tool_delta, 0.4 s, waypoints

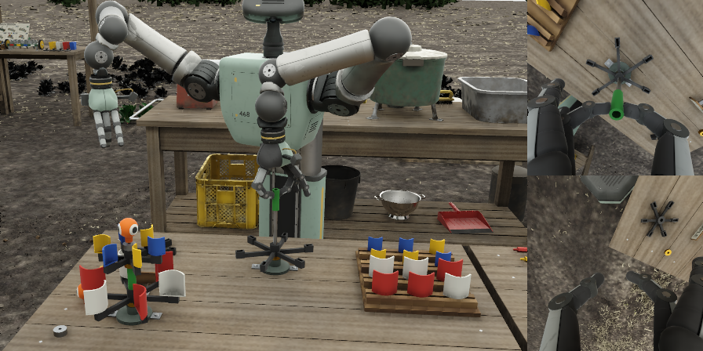R -445 417 1587, 0 100 1, 41 1 -91, 32, tips 0 -25 145, 23 102 129, 0 24 147, -23 102 129. L 37 509 1371, 7 100 1, -83 6 -55, 11, tips 0 18 129, 23 -78 145, 0 -11 130, -23 -78 145. Base. Camera 1550, 0 31 95, 100 -1 0

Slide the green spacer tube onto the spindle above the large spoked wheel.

R499499500500500500499t500500500i500500500m500500500r500501500 L498503528499483501489t500494498i500500500m500510494r500500500 B500500500
